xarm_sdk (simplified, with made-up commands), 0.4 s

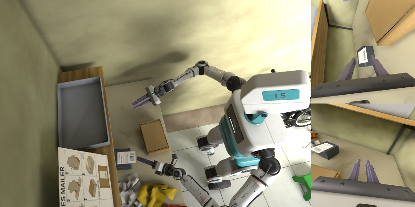R 658 -301 947, 89 20 -41, 25 -97 7, 22. L 656 51 897, 75 -51 -42, -48 3 -88, 59. Base. Camera 649 378 2235, -9 -46 -88, -99 15 2
right.set_servo_cartesian([658.3, -301.0, 946.6, 170.7, -65.2, 23.0])
right.set_gripper_position(145)
left.set_servo_cartesian([656.1, 51.0, 897.1, -115.6, -12.8, -118.4])
left.set_gripper_position(392)
base.move(0.0, 0.0, 0.0)

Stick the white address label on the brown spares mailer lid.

right.set_servo_cartesian([658.1, -300.9, 946.8, 170.7, -65.3, 23.0])
left.set_servo_cartesian([675.0, 38.6, 887.4, -115.4, -12.4, -118.5])
base.move(0.2, 0.0, 0.0)
